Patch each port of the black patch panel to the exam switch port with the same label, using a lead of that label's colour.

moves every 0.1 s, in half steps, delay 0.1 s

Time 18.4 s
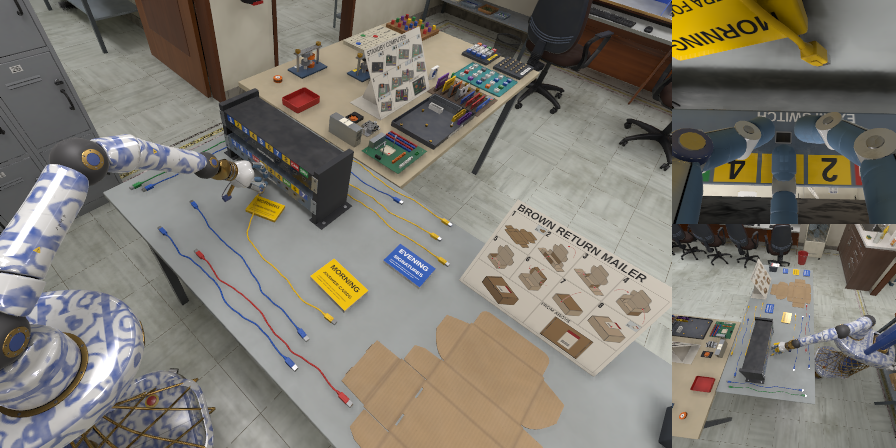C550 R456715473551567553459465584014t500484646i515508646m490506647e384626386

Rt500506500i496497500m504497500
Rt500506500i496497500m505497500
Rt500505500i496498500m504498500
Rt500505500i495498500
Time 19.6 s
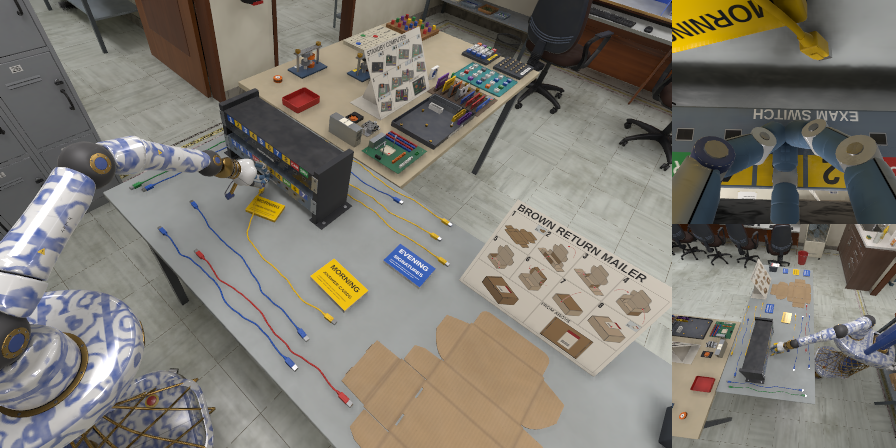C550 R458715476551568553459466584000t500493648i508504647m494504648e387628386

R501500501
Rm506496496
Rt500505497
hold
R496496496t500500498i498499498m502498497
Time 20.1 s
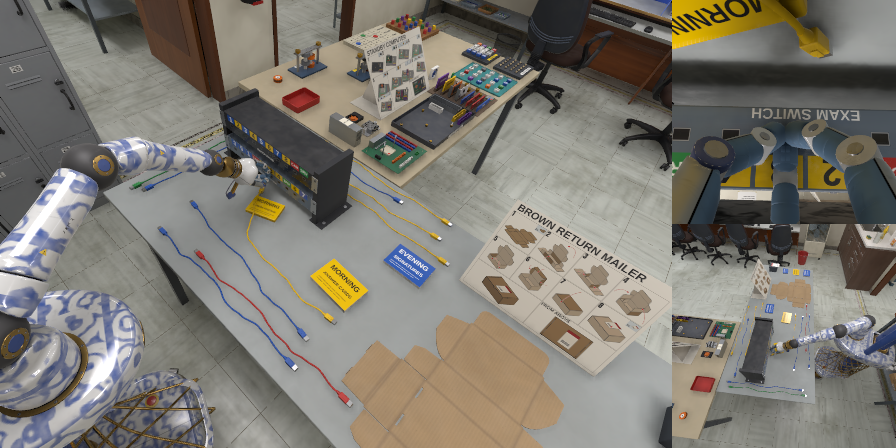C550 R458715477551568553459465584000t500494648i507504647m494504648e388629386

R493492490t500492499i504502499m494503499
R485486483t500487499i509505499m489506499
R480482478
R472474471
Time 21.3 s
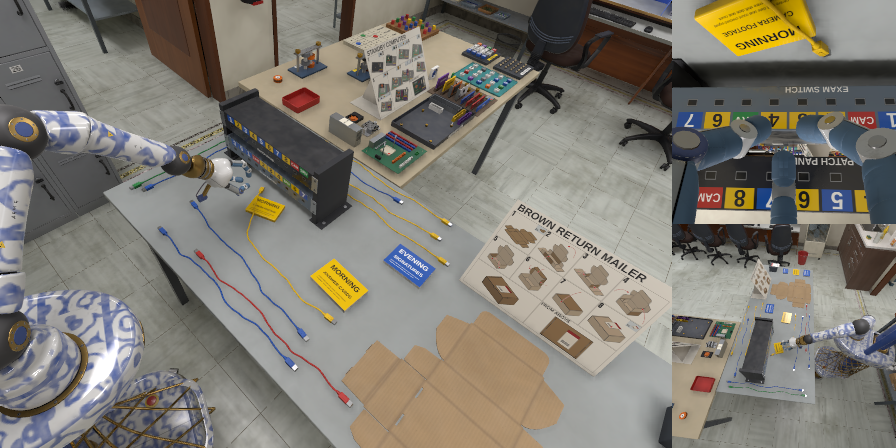C550 R446698452553570549465466587021t500481646i516509646m483509647e371601376

R542492383496510504500
R545494380496510504500
R546494376496512504500
R546494376495512506500
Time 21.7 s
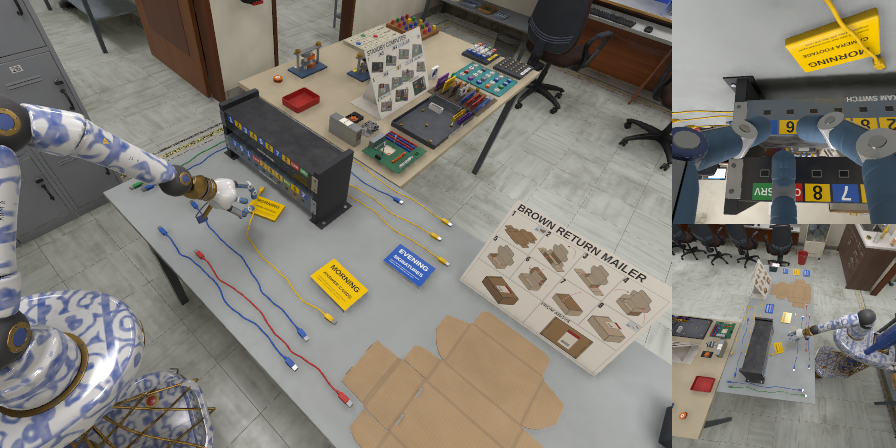C550 R454696426554572543472466590021t500481646i516509646m483509647e375591367

R546494376495510506500
R545494377496510504500
R545494380496510504500
R543494381496512504500
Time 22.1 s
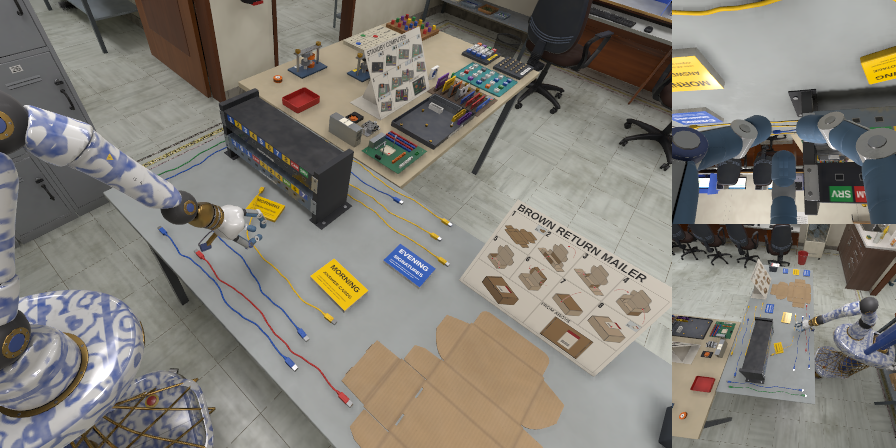C550 R464695399554575537480468593021t500481646i516509646m483509647e385582357

R543494381496512504500
R543494381496510504500
R545492377497510506500
R546492373497510506500
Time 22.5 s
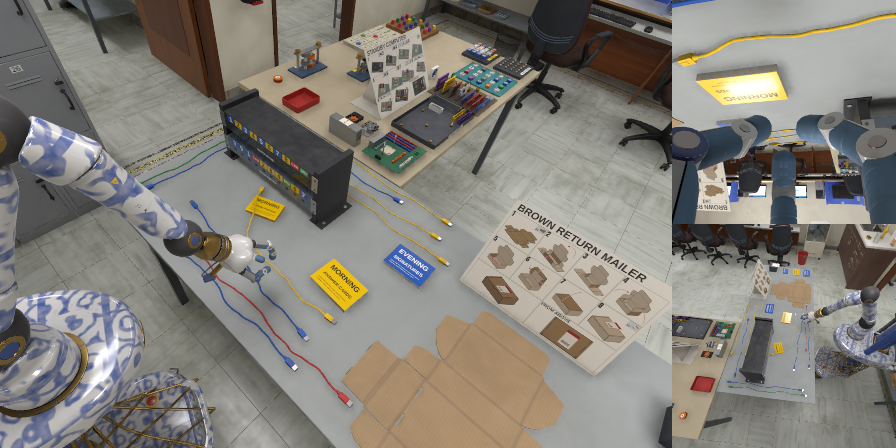C550 R473694373554578531489470595021t500481646i516509646m483509647e396576344

R545494377499510504500e539488438
R543494379496510504500e535494442
R543494381496510504500e531494441
R543492379497512506500e532498443
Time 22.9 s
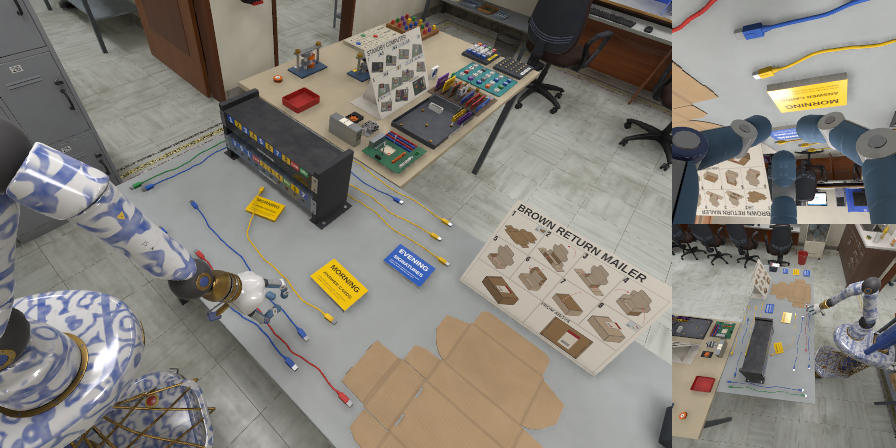C550 R483692346553580526497471596021t500481646i516509646m483509647e405573330

R542494380499510504500
R542494380499510504500
R543494379497510506500
R543492376496510504500
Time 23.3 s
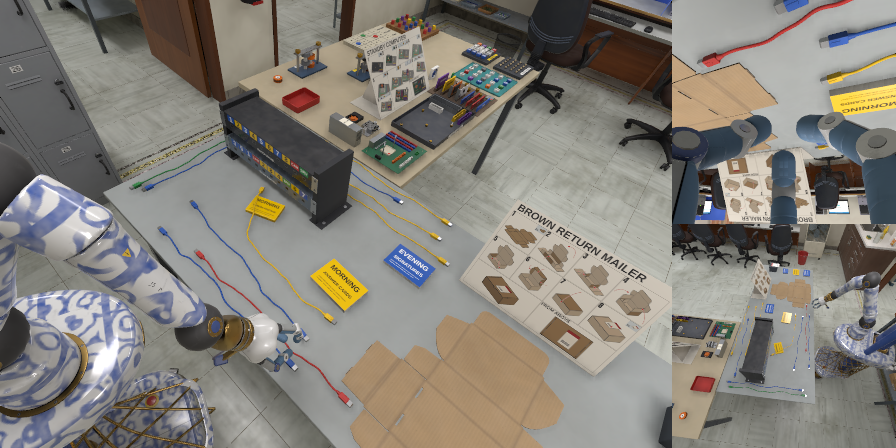C550 R492691320552582522505471596021t500481646i516509646m483509647e412574318

R542494377496510504500
R542494380497510506500
R542494383499510504500
R539494391499510504500
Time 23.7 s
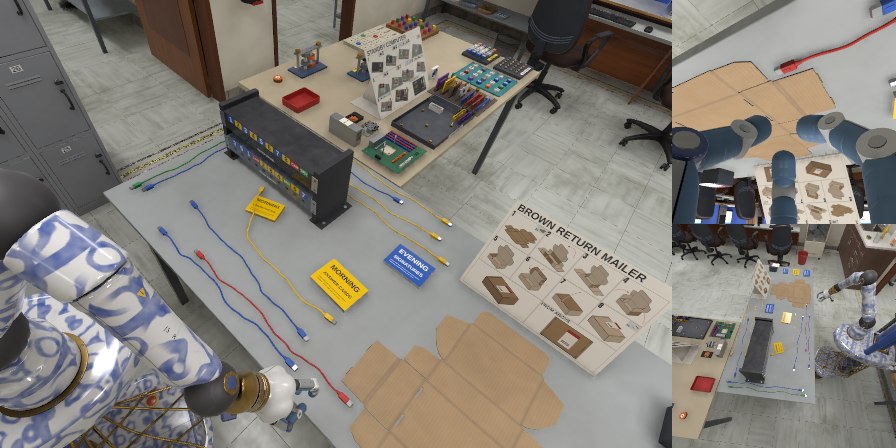C550 R501690293550585517513473595021t500481646i516509646m483509647e421578311

R533494407497508503500
R524494431499506501500
R514496459499504501500
R507498481
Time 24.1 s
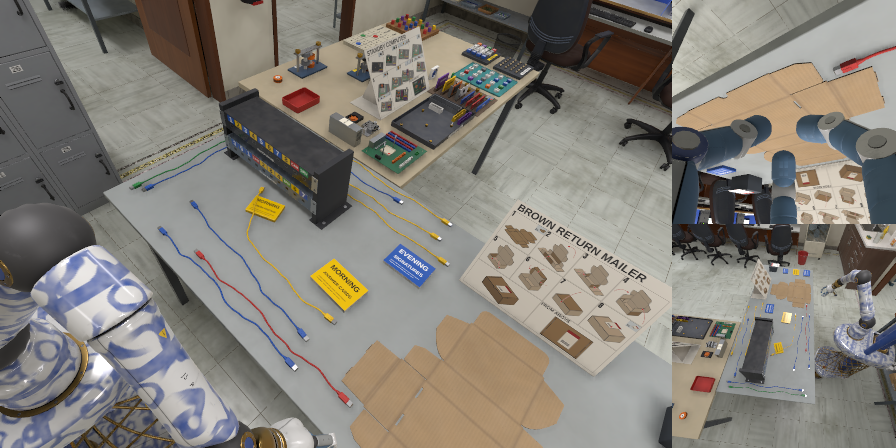C550 R508689273549586513520474595021t500481646i516509646m483509647e429584306

hold
R500500500
hold
R500500503
R498500514501498499500
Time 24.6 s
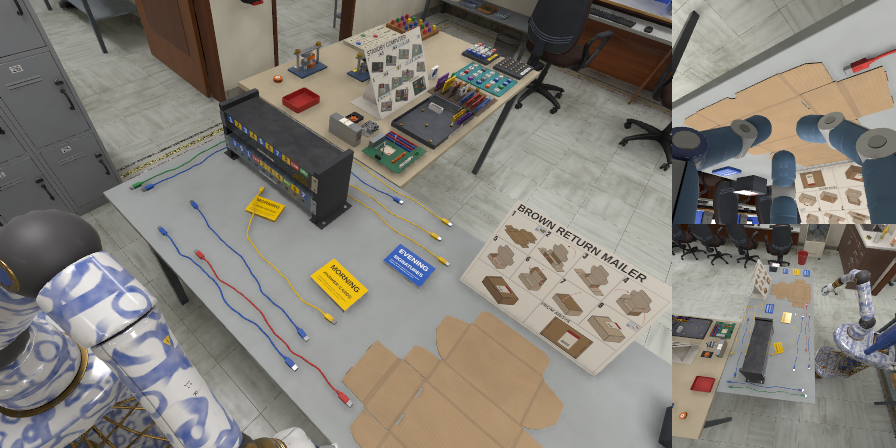C550 R509689271548587513520475595021t500481646i516509646m483509647e430585305

R491500533501496499500
R482502563500490497500
R476506593500486497500
R471508613501482499500
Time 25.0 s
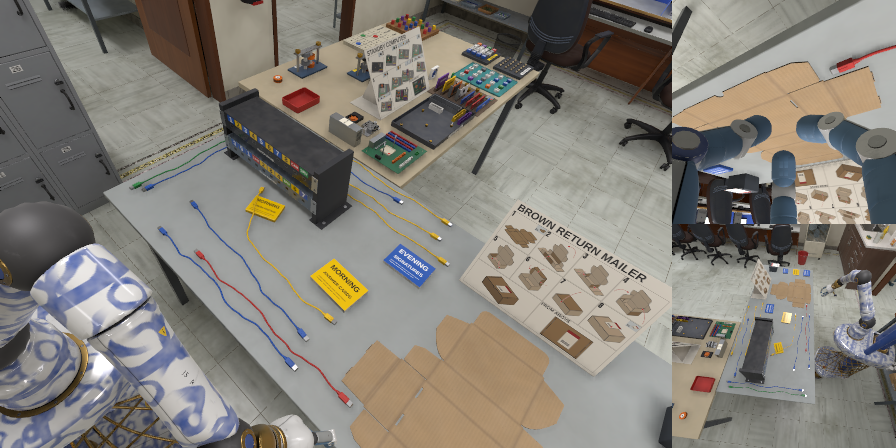C550 R507689278549586515516474595021t500481646i516509646m483509647e427583307

R467508623501480499500
R465508627501480499500
R465508627501480499500
R467510625501480499500
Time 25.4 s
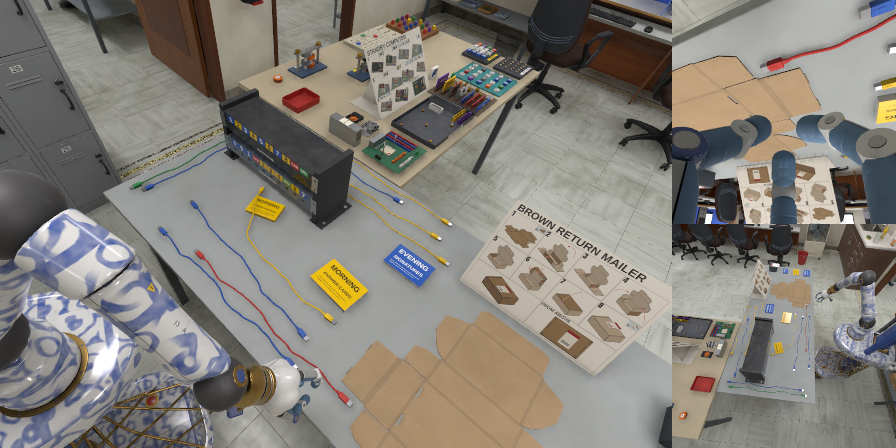C550 R500691304548585522503474597021t500481646i516509646m483509647e420578313

R469510620503480497500
R468508621503480497500
R467508625501480499500
R467508628501480499500
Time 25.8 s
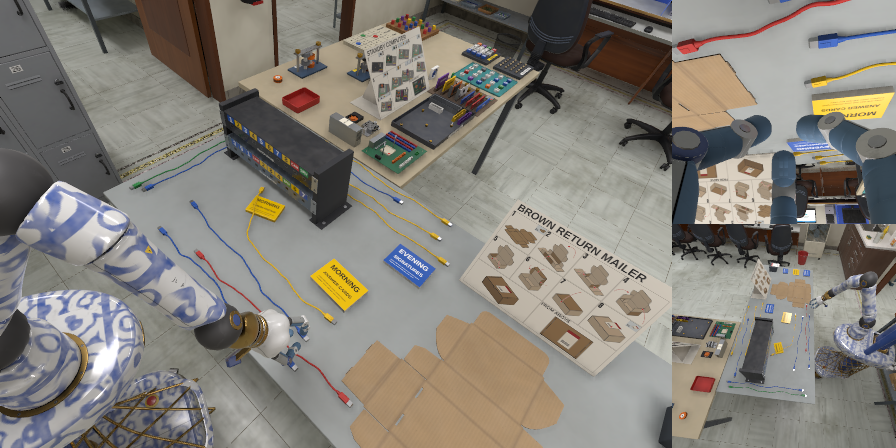C550 R493693331546584529488473596021t500481646i516509646m483509647e415576319

R467510625504480498500
R465510627504480498500e490508546
R465508627503480497500
R465508627503480497500
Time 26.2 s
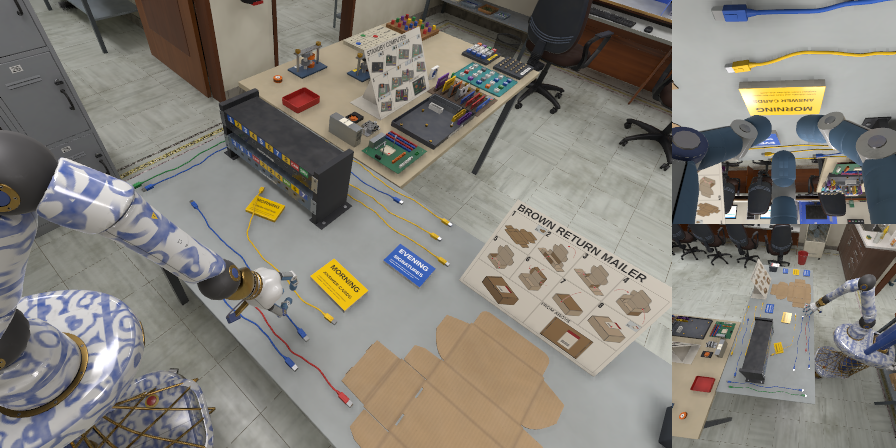C550 R486695359542583537474472592021t500481646i516509646m483509647e412576328

R467508625504480498500
R468508624504480498500
R468508627503480497500
R467508625501480499500e501524545
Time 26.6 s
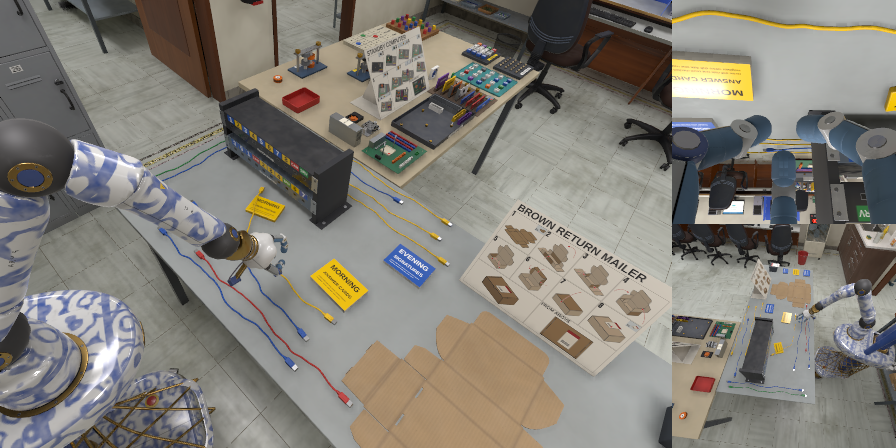C550 R478697387537582544460471587021t500481646i516509646m483509647e412580338

R467508625503480500500
R468506624504480498500
R469506623504480498500
R468506627504480498500
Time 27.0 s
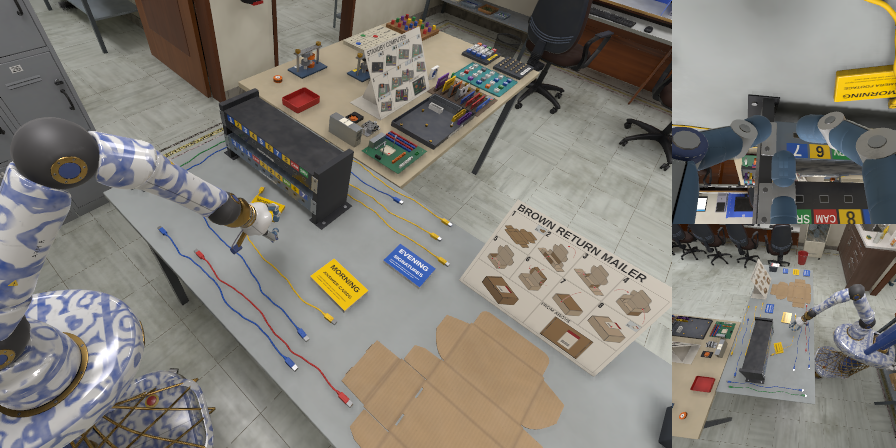C550 R470699415531581550447471580021t500481646i516509646m483509647e413586347

R470506628504480498500
R467506628503480497500
R467506628503480497500
R469506623504480498500
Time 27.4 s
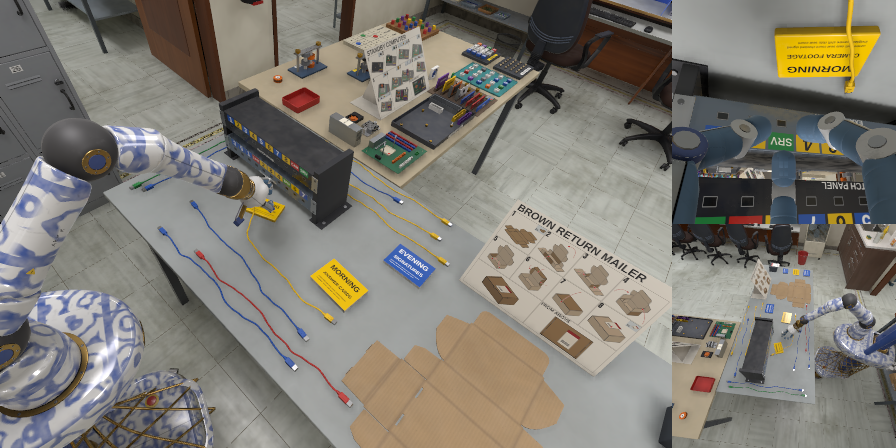C550 R463701443523579556435470570021t500481646i516509646m483509647e409596362

R471508618504480498500
R473516610504482498500
R478526590504484498500
R487542560504486498500
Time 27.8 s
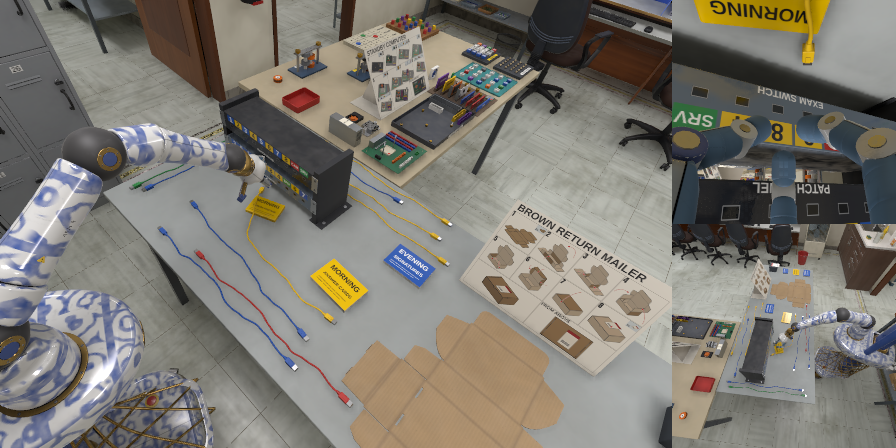C550 R456704469515578560426469559021t500481646i516509646m483509647e402612376

R495556531504486498500
R502562513503488500500
R504560501503490500500
R503548497
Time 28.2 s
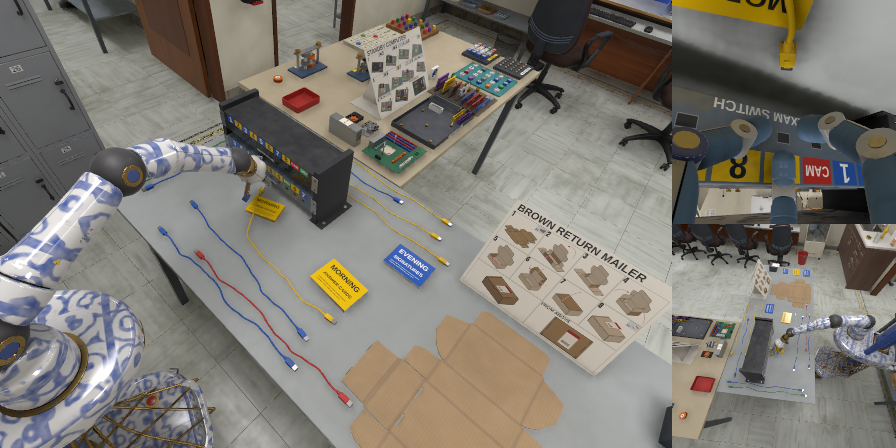C550 R453715478509577563420468551021t500481646i516509646m483509647e406627380

R503530497501496499500
R501512499
hold
hold
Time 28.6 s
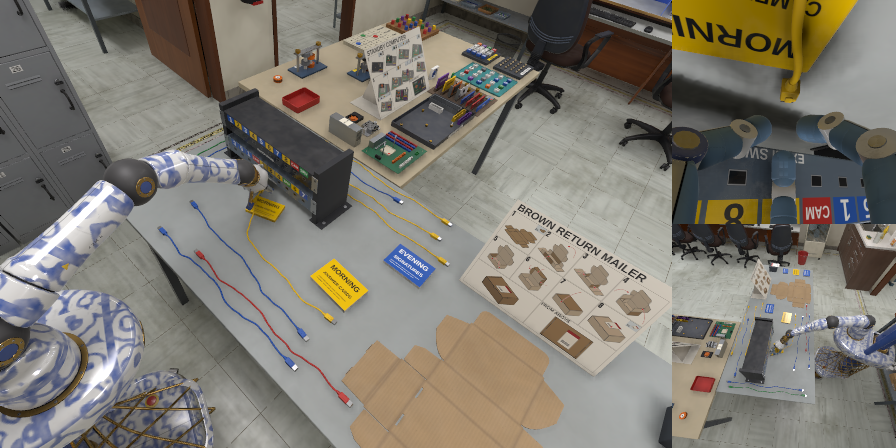C550 R454722477507576564418468547021t500481646i516509646m483509647e409632380

hold
hold
R499506504494502503500
R497512509486506503500
R495520514480510503500
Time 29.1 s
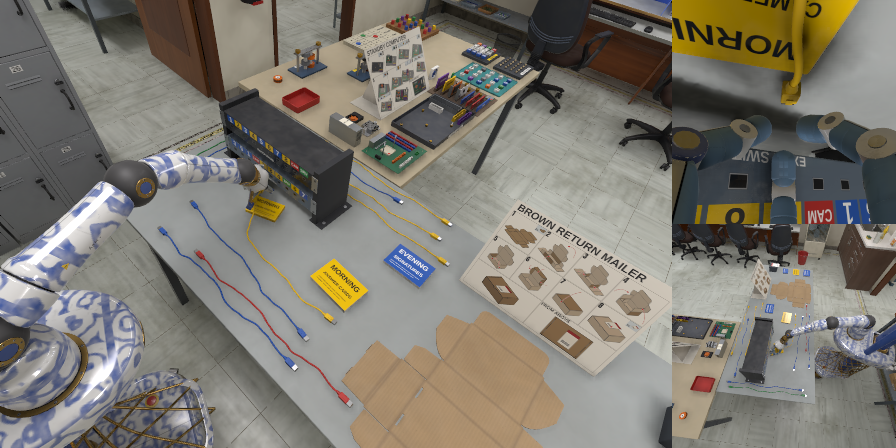C550 R454723478507578562419469549021t500481646i516509646m483509647e408633381

R493524516480510503500
R493528510487506502500
R497526503
R500520500
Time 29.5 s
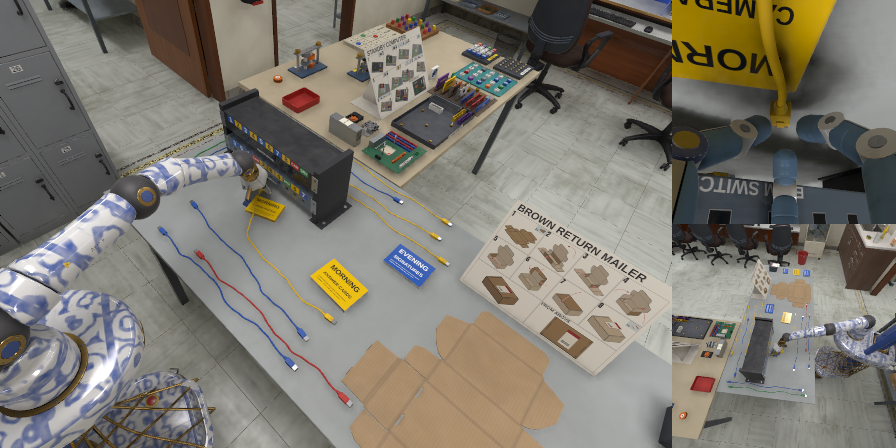C550 R452729480509585552422473557020t500481646i516509646m486509646e405647384

R501512501m497500501
hold
R501502499
Rt500499501m496500501
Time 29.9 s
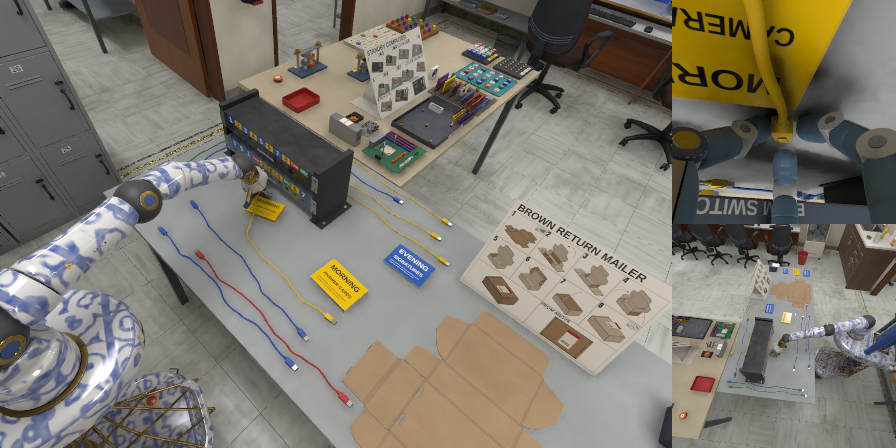C550 R452731480509585552422473557020t500482646i516509646m485509646e405650383

Rt500501501i499499501m500498501
Rt500504500i497498500m503497500
Rt500504500i496498500m504497500
Rt500505500i495498500m505497500
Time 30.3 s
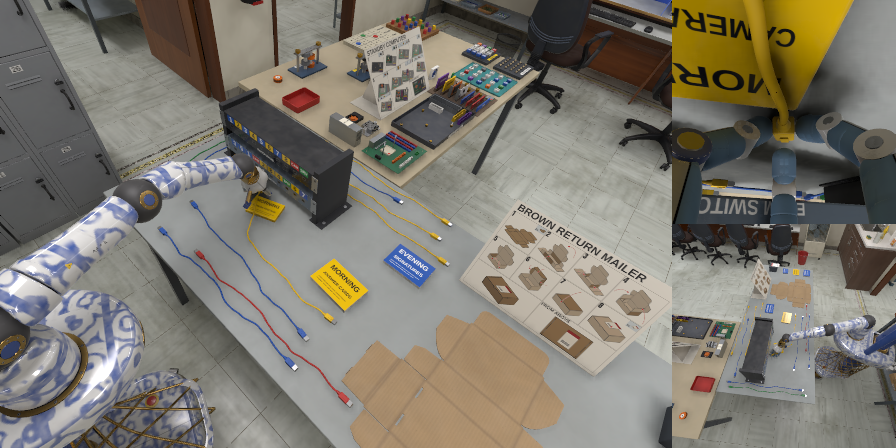C550 R453731480509585552422473557017t500484646i515508647m486508647e405649383

R500500500t500499500i500499500m505497500
Ri501500500m505497500
Rm505497500
hold
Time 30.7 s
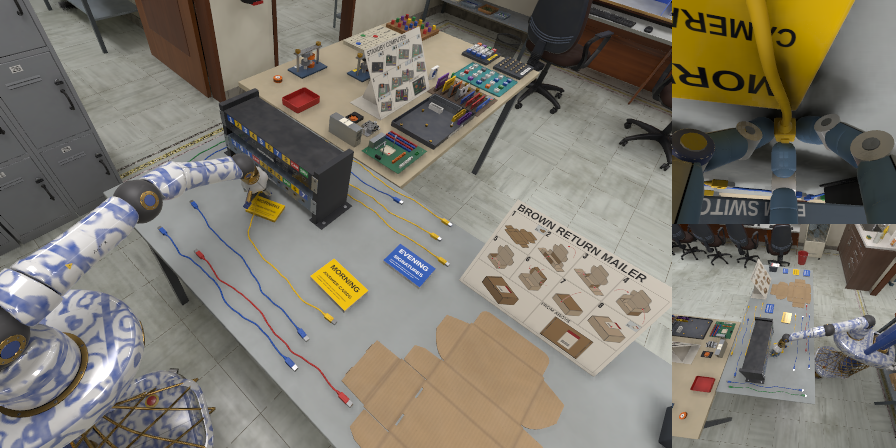C550 R453731480509585552422473557012t500484646i514509647m491505647e405650383

Rt500506498i491494496m508496495
hold
R500500500
R499490499t500506498i492495496
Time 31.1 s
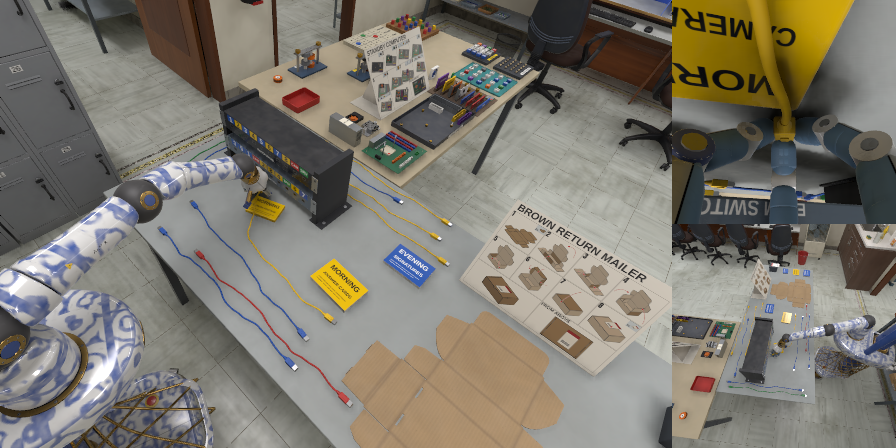C550 R453731480509585552422473557008t500485646i513508647m494503646e405650383

R496478496t500507497i491494495m506497497
R491468492i490493494m507496496
R490462488t500508496i489492493
R490464488t500509496i488492493m508495495
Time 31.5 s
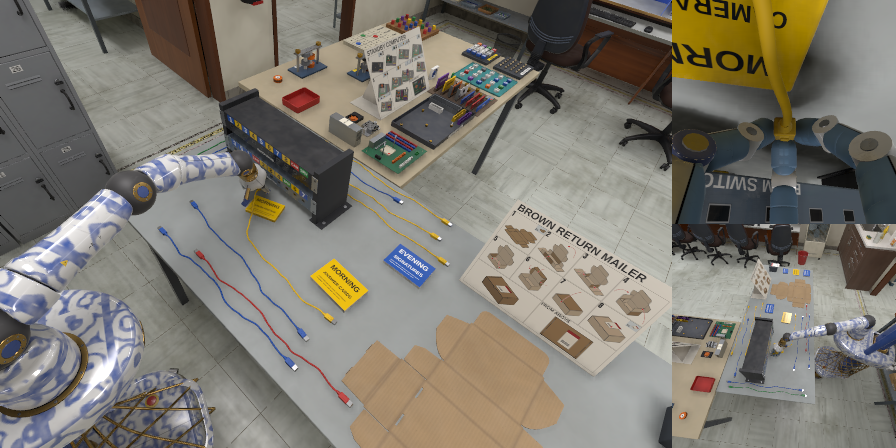C550 R451726479509585552422473557007t500486646i512508646m494503645e403644384

R491468489t500510495i488491493m509495494
R493480493i487490492m510494493e497472497
Rt500511494i486490491m511494493
hold
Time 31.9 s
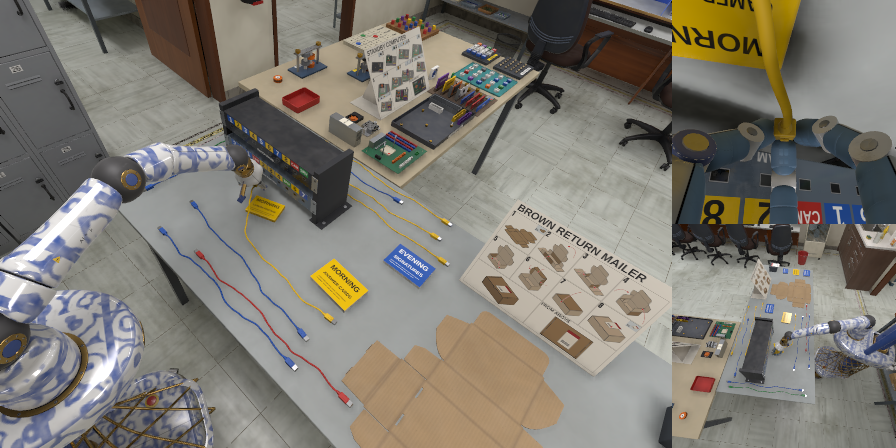C550 R450721477509585552422473557007t500486646i512508646m495503645e401634384

hold
hold
R501486499501508499500
R500470497506516497500
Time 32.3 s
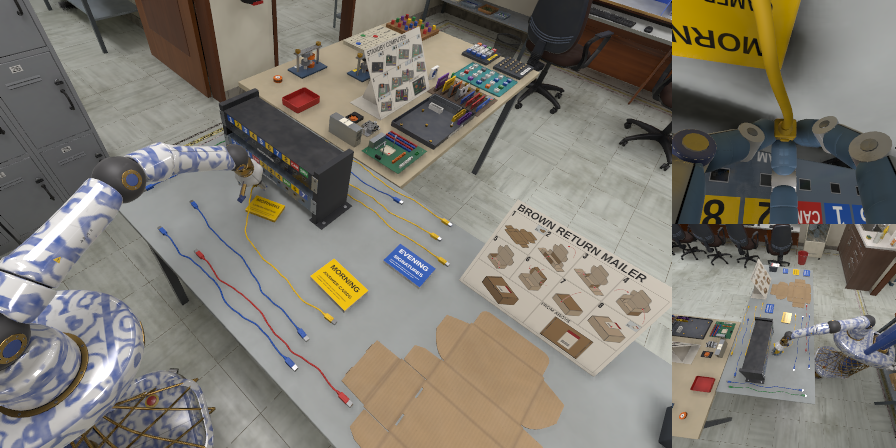C550 R450721477509585552423473557006t500487646i512508646m495503645e401634384

R496448496514526494500
R494432489520536491500t500512494i485488490
R488438472521544487500t500513493i483487489m513492491
R483454454521548484500t500515492i482486487m515491490
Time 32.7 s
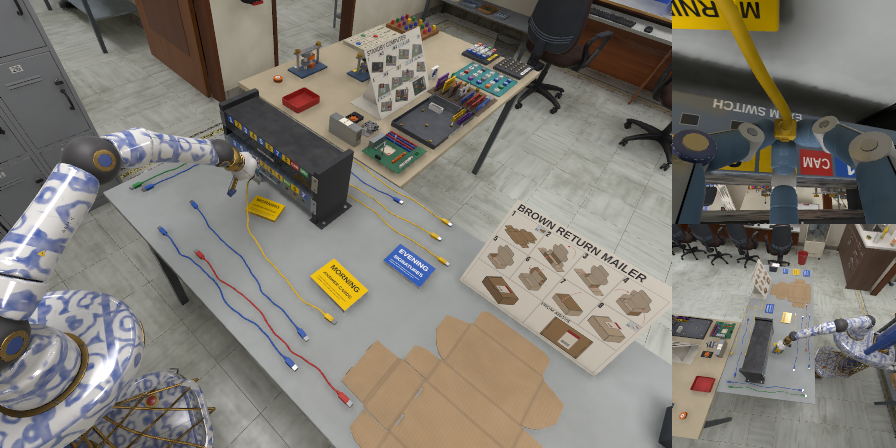C550 R449709475526578557435470570006t500487646i512508646m495503645e393622383

R486484448518542484500t500516491i481485486m516491489
R496512458512534487500
R514534485507522490500t500514493i484487489m512493492
R526546513503512494500t500512494i486488491m510494494
